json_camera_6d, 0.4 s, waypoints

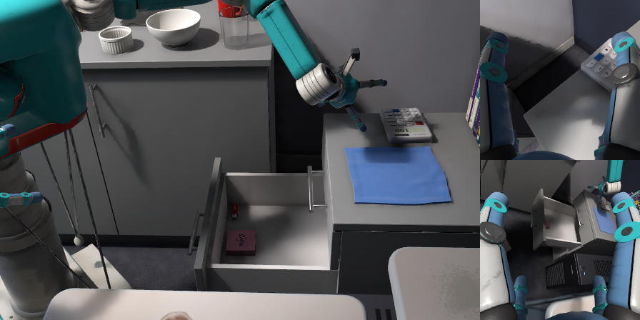R -347 24 786, 47 -15 87, 84 39 -38, 126, tips 0 -73 123, 72 0 123, 0 72 123, -72 0 123. L 282 -165 1337, 55 -2 83, 80 -25 -54, 126, tips 0 73 123, 73 0 123, 0 -92 112, -92 0 112. Camera 1056, -6 -80 -60
{"right": {"position": [-0.347, 0.024, 0.786], "rotation": [0.287, -0.908, -0.306, 0.837, 0.393, -0.382], "gripper": 0.126, "thumb": [0.000, -0.073, 0.123], "index": [0.072, 0.000, 0.123], "middle": [0.000, 0.072, 0.123], "ring": [-0.072, 0.000, 0.123]}, "left": {"position": [0.282, -0.165, 1.337], "rotation": [-0.221, -0.967, 0.124, 0.805, -0.253, -0.537], "gripper": 0.126, "thumb": [0.000, 0.073, 0.123], "index": [0.073, 0.000, 0.123], "middle": [0.000, -0.092, 0.112], "ring": [-0.092, 0.000, 0.112]}}

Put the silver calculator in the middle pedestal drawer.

{"right": {"position": [-0.347, 0.024, 0.786], "rotation": [0.286, -0.908, -0.305, 0.837, 0.392, -0.383], "gripper": 0.126, "thumb": [0.000, -0.073, 0.123], "index": [0.072, 0.000, 0.123], "middle": [0.000, 0.072, 0.123], "ring": [-0.072, 0.000, 0.123]}, "left": {"position": [0.346, -0.173, 1.321], "rotation": [-0.122, -0.982, 0.143, 0.764, -0.185, -0.618], "gripper": 0.126, "thumb": [0.000, 0.073, 0.123], "index": [0.072, 0.000, 0.123], "middle": [0.000, -0.091, 0.113], "ring": [-0.095, 0.000, 0.109]}}
